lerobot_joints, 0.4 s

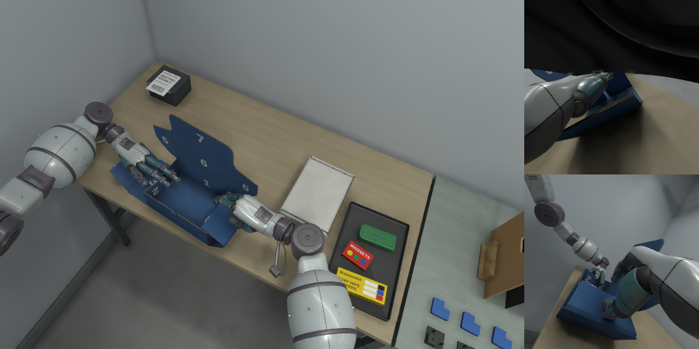R joints 45 34 -45 85 127 -50 -85, 662 -7 115, 10 70 -70, 10 69 71, 29, tips 24 25 148, 22 94 155, 9 54 93. L joints 49 25 -11 46 88 -100 -101, 693 296 -7, -7 -45 -89, 5 89 -45, 35, tips 72 -128 92, 38 -178 119, 6 -189 126. Torso joints 543. Base. Camera 284 -232 987, 52 18 -84, 45 -89 8
{"right_j1.pos": 45.0, "right_j2.pos": 34.4, "right_j3.pos": -45.4, "right_j4.pos": 85.0, "right_j5.pos": 126.9, "right_j6.pos": -49.6, "right_j7.pos": -84.9, "right_grip.pos": 24, "right_thumb_x.pos": 23.5, "right_thumb_y.pos": 25.3, "right_thumb_z.pos": 148.4, "right_index_x.pos": 21.8, "right_index_y.pos": 94.3, "right_index_z.pos": 154.8, "right_middle_x.pos": 8.7, "right_middle_y.pos": 54.5, "right_middle_z.pos": 92.7, "left_j1.pos": 49.2, "left_j2.pos": 24.9, "left_j3.pos": -10.8, "left_j4.pos": 46.2, "left_j5.pos": 88.3, "left_j6.pos": -100.4, "left_j7.pos": -101.1, "left_grip.pos": 29, "left_thumb_x.pos": 71.8, "left_thumb_y.pos": -128.2, "left_thumb_z.pos": 91.5, "left_index_x.pos": 37.6, "left_index_y.pos": -178.0, "left_index_z.pos": 118.8, "left_middle_x.pos": 6.4, "left_middle_y.pos": -188.8, "left_middle_z.pos": 126.2, "t1.pos": 542.9, "forward.pos": 0.0, "left.pos": 0.0, "turn_left.pos": 0.0}

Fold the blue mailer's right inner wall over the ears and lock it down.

{"right_j1.pos": 44.5, "right_j2.pos": 39.1, "right_j3.pos": -43.5, "right_j4.pos": 89.2, "right_j5.pos": 129.3, "right_j6.pos": -49.8, "right_j7.pos": -83.3, "right_grip.pos": 34, "right_thumb_x.pos": 22.6, "right_thumb_y.pos": 16.0, "right_thumb_z.pos": 152.3, "right_index_x.pos": 21.5, "right_index_y.pos": 94.4, "right_index_z.pos": 154.4, "right_middle_x.pos": 8.7, "right_middle_y.pos": 54.9, "right_middle_z.pos": 91.9, "left_j1.pos": 49.4, "left_j2.pos": 25.0, "left_j3.pos": -12.1, "left_j4.pos": 46.3, "left_j5.pos": 86.9, "left_j6.pos": -101.1, "left_j7.pos": -97.0, "left_grip.pos": 25, "left_thumb_x.pos": 72.1, "left_thumb_y.pos": -128.2, "left_thumb_z.pos": 91.4, "left_index_x.pos": 41.3, "left_index_y.pos": -172.6, "left_index_z.pos": 124.3, "left_middle_x.pos": 3.6, "left_middle_y.pos": -184.2, "left_middle_z.pos": 130.8, "t1.pos": 542.5, "forward.pos": 0.0, "left.pos": -0.1, "turn_left.pos": 0.0}
